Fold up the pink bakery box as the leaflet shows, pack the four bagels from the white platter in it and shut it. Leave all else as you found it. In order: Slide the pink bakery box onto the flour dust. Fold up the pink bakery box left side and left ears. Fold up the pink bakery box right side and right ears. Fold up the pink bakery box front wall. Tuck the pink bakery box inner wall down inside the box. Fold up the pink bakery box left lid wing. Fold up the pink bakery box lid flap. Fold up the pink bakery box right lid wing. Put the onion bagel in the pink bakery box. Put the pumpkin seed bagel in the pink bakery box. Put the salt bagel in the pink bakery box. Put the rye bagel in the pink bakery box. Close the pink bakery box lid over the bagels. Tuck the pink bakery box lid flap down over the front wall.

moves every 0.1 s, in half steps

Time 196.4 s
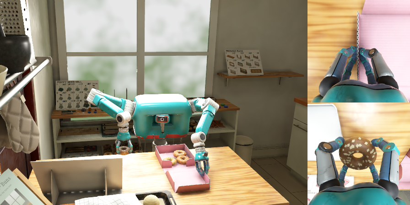C515 R461696674500600500584500446084t500450624i544500623m500547623r453500623e406621719 L578714636512585448444463426003t500507623i509500624m500491622r492500623e598635723

R612496556m499484498r516501498e557480470 Li482502489r517502489
R610496554m499484498r516501498e564480469 Li482502489r517502489
R613496557m499484498r516501498e571480470 Li482502489r517502490
R612496559m499484498r516501498e579482472 Li482502489r517502490
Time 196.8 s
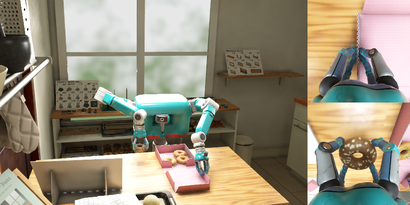C515 R486696686499600500584501445084t500450624i544500623m500547623r453500623e420617713 L578714636512585448444463426003t500507623i509500624m500491622r492500623e598635723

R612494559m499484498r516501498e588484475 Li482502489r517502490
R612494556m499484498r516501498e592486479 Li482502489r517502489
R613494557500498497500m499484498r516501498e598486484 Li482502489r517502489
R609500556m499484498r516501498e601492490 Li482502489r517502489
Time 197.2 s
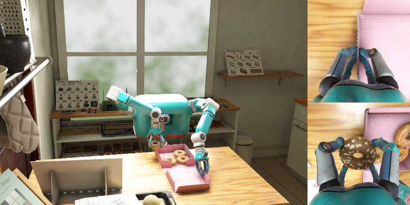C515 R507695696500600500584500446084t500450624i544500623m500547623r453500623e441613708 L578714636512585448444463426003t500507623i509500624m500491622r492500623e598635723

R603516553m499484498r516501498e602502492 Li482503489r517503490
R590538547m499484498r516501498 Li482503489r517503490
R554574527m499484498r516501498 Li482503489r517503490
R520600510m499484498r516501498 Li482503489r517503490
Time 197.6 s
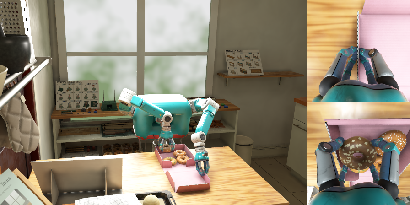C515 R525708705500600500584500446084t500450624i544500623m500547623r453500623e460617705 L578714636512585448444463426003t500507623i509500624m500491622r492500623e598635723

R501584501i484501497m499484498r516501498e526542483 Li482503489r517503490
R497550500i484501497m499484498r516501498e518524492 Li482503489r517503490
R499520501i484501497m499484498r516501498 Li482503489r517503490
Rm499484498r516501498 Li482503489r517503489
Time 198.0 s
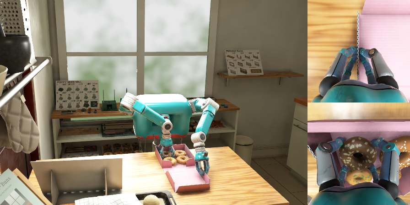C515 R525718705500600500584500446084t500450624i544500623m500547623r453500623e465624703 L578714636512585448444463426003t500507623i509500624m500491622r492500623e598635723

R499498501m499484498r516501498 Li482503489r517503489
Ri484501498m499484499r516501499 Li482503489r517503489
Rt500505500i488501499m499488499r512501499 Li483503489m500512492r516503490
Rt500502500i496500500m500496500r504500500 Lt500489494i485503491m500511494r515503491
Rt500499500i501500500m500501500r499500500 Lt500490495i486503492m500510495r513503492
Rt500498500i502500500m500502500r498500500 Lt500491495i486503492m500509495r513503493
Rt500496500i503500500m500503500r497500500 Li487503492m500508495r512503493
Rt500495500i504500500m500504500r496500500 Li487503493r512503493
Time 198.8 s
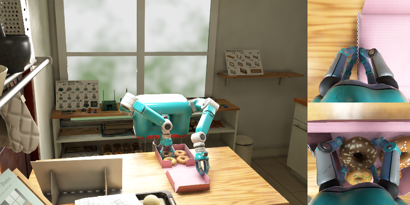C515 R525718705500600500584500446088t500448624i547500623m500549623r451500623e464624703 L578714636512585448444463426003t500507623i509500624m500491623r492500623e598635723

Rt500495500i510500500m500507500r493500500 Li487503493m500508496r512503493
Rt500499500i508500500m500505500r495500500 Lt500492495i488503493r512503493
Li488503493m500507496r511503493
Li488503493r511503493
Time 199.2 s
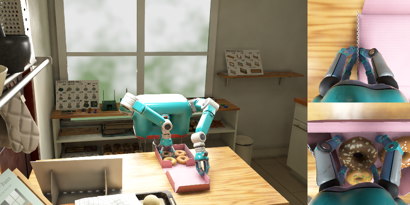C515 R525718705500600500584500446097t500444624i556500623m500555624r445500623e464624703 L578714636512585448444463426003t500507623i509500624m500491622r492500623e598635723

Lt500492496i488503494r511503494
Li488503494r511503494
Li488503494r511503494
R499504501 Li488503494r511503494
R500512500 Li488503494m500507497r511503494
R501514501 Li488503494r511503494
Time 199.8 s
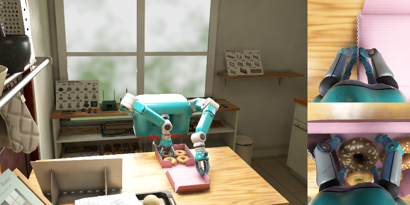C515 R525719705500600500584500446097t500445624i556500623m500555624r445500623e465625702 L578714636512585448444463426003t500507623i509500624m500491622r492500623e598635723

R500512503 L499494501i488503493r511503494
R499512504t500500499 L499484504i488503493r511503494
L498470509i488503493r511503494
L495452517i488503494r511503494
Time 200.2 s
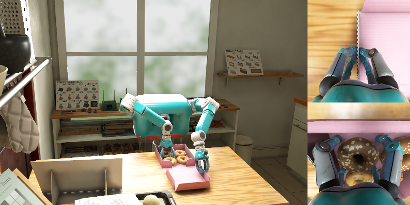C515 R525720705500600500584500446098t500444623i556500623m500555623r444500623e465625702 L578711637512585448444463426004t500507623i509500624m500490623r492500623e599633724

Rt500501500 L494440527i488503494m500507496r511503494
L492430539496500499500i488503494r511503494
Ri500500501 L489426547490500499500i488503494r511503495e521428536
L486430554487500496500i488503494r511503495e532438540
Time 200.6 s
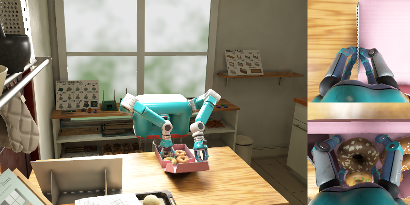C515 R525720705500600500584500446098t500444623i556500623m500556623r444500623e465625702 L577697644512582445443460428004t500507623i509500624m500490623r492500623e602619730

L483438560486500498500i489503494r511503494e526442540
Rt500502501r501500501 L479448565486500498500i489503494r511503494
L476454570487500496500i489503494r511503494
L477464576486500495500i489503494r511503494
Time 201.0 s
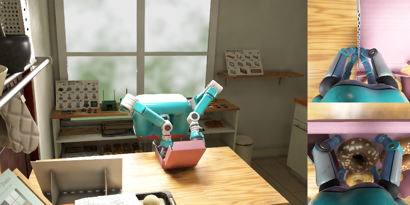C515 R525720705500600500584500446098t500444623i555500623m500556623r444500623e465625702 L573686658514575436442453433004t500507623i509500624m500490623r492500624e605606739

L477474582486500495500i489503494r511503494
Ri501500501 L476486583487500496500i489503494r511503493
L474494582489500498500i489503494r511503493
L475504575489502498500i488503494r511503494e488482513
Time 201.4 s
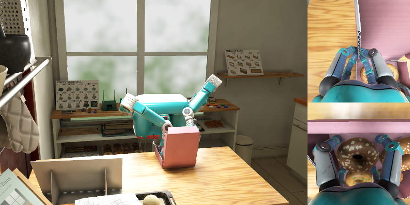C515 R525720705500600500584500446098t500444623i555500623m500556623r444500623e465625702 L569681675516567427441448438003t500507623i510500624m500491623r492500624e605598746

R499502501 L479510565489502498500i488503494r511503494e482490505
R497458503t500502500 L485510540i487504494r511504494
R494410500500496500500t500501500r502500501 Li487504494r511504494
R483392492497476497500t500499500i500500499r501500500e450446519 Li488504494r511504494
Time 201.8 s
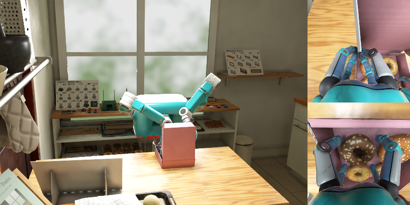C515 R525714705500600500584500446096t500446624i556500624m500556623r445500624e462621704 L566682684516562423440444442003t500507623i510500624m500491623r492500624e603597747

R470408486494454495500r500500499 Li488504494m500506497r511504494
R458440478494438492500r499500499 Li488504494r511504494
R451468474494428492500 Li488504494r511504494
R449480473494424492500r499500500e422514499 Li488504494r511504494
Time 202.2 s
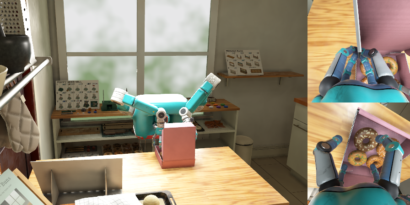C515 R517697701507600498599493488097t500445624i556500623m500556623r445500623e446617705 L566682684516562424440444442003t500507623i510500624m500491623r492500624e603597747

R451482474494424492500e427514503 Li488504494r511504494
R451482474491424492500 Li488504494r511504494
R449482473491422492500 Li488504494r511504493
R449480473494422492500 Li488504494r511504493
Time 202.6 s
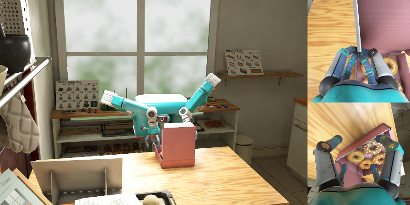C515 R508694696514599498592488537098t500444624i556500623m500556623r444500623e429621707 L566682684516562424440444442003t500507623i510500624m500491623r492500624e603596747

R450480468494424492500 Li488504494r511504494
R463482445494434492500e462522506 Li488504494r511504494
R482484419495448490500 Li488504494r511504494
R504488398498470490500 Li488504494r511504494
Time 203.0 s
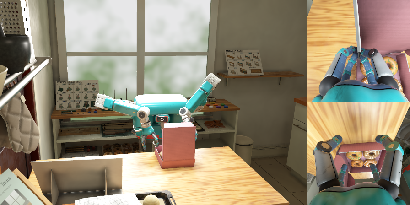C515 R499690683521598504557484581098t500444624i556500623m500556623r444500623e421627707 L566682684516562424440444442003t500507623i510500624m500491623r492500624e603597747

R520490386500488492500 Li488504494r511504494
R527490381501498493500e568526467 Li488504494r511504494
R530492384502500491500e579524469 Li488504494r511504494
R539494398501500490500 Li488504494r511504494
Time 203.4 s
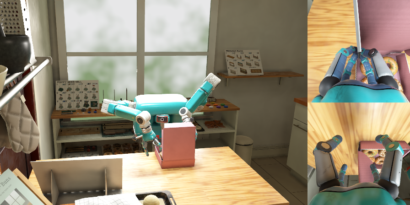C515 R505688657527596507551480583098t500444624i556500623m500556623r444500623e434633700 L566682684516562424440444442003t500507623i510500624m500491623r492500624e603597747

R548496414501500493500 Li488504494r511504494
R571500446501500493500 Li488504494r511504494
R601504487500502492500 Li488504494r511504494
R618508513500502492500 Li488504494r511504494
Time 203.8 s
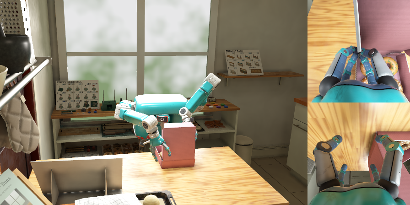C515 R520689645533594508550475583098t500444624i556500623m500556623r444500623e456640697 L566682684516562424440444442003t500507623i510500624m500491623r492500624e603596747

R621508524501502493500 Li488504494r511504494
R590506520500500494500e576508512 Li488504494r511504494
R542500511 Li488504494r511504494
Li488504494r511504494
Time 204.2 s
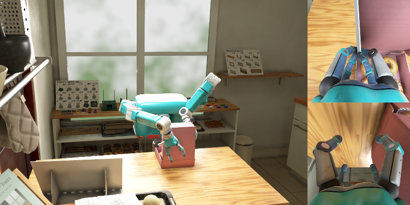C515 R539690649536593508549474583098t500444624i556500623m500556623r444500623e471642699 L566682684516562424440444442003t500507623i509500624m500491623r492500624e603596747

Li488504494r511504494
L500498500500500500500i488504494r511504494
Li488504494m501506497r511504493
Li488504494m501506497r511504493
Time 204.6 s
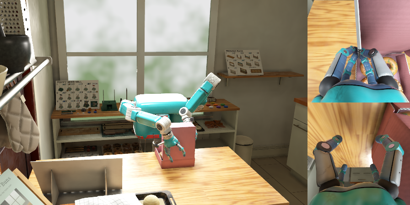C515 R539690648537593508549474583098t500444624i556500623m500556623r444500623e471642699 L566682684516562423441444442003t500507623i509500624m500491623r492500624e603596747

L499500501i488504494m501506497r511504493
Li488504494m501506497r511504494
L499496501500500500500i488504494m501506497r511504494
Li488504494m501506497r511504494
Li488504494m501506497r511504494
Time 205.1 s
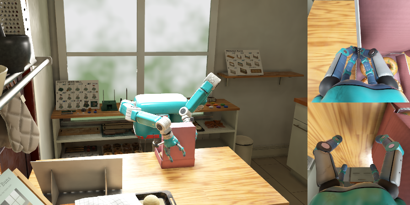C515 R539690648537593508549474583098t500444624i556500623m500556623r444500623e471642699 L566682684516562423441444442003t500507623i509500624m500491623r492500624e603596747

Li488504494m501506497r511504494
R500502506 Lt500495497i492502496m500504498r507502496
R504514517500502500500 Lt500499499i498501499m500501499r502501499
R505520527500504500500 Lt500501500i501500500m500499500r499500500
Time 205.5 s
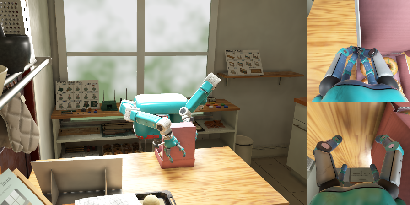C515 R539692650537593508549474583098t500444624i556500623m500556623r444500623e469643698 L566682684516562423441444442004t500507623i510500624m500490623r492500624e603596747

R500512527 Lt500502500i502500500m500497500r498500500
R497504521 Lt500503500i503500500m500496500r496500500
R498498511 Lt500506500i505500500m500494500r494500500
L498500514501500499500t500514499i513500498m500486500r486500499
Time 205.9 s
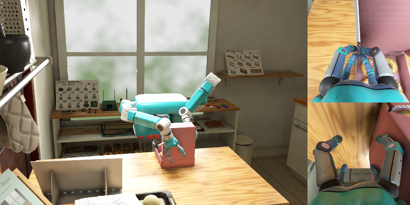C515 R539694654537593507550474582098t500444624i556500623m500556623r444500623e464642697 L566682684516562423441444442011t500511624i513500624m500487623r488500624e603596747

L488506554504502498500t500520499i522500498m500479500r480500499
L476510589510508498500t500525500i525500499m500474501r475500500e488482516
L468506595525520496500t500527500i527500500m500471500r472500500e494472530
L464504587542534492500t500528500i527500500m500471500r471500500e506470541
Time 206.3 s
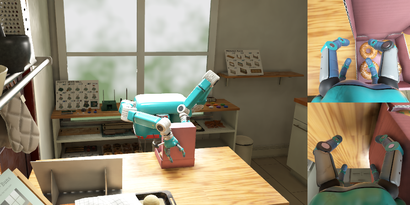C515 R539694654537593508550473582098t500444624i555500623m500556623r444500623e464642697 L562684699512569429435451442062t500537624i537500623m500462624r465500624e601592750

L462502574553542489500t500521499i521500500r477500499e516474539
L462502565558546490500t500512500m500489500e521488525
L459500560559548492500e524504503
L460502561559548492500t500501500m500499500r498500500e525524479
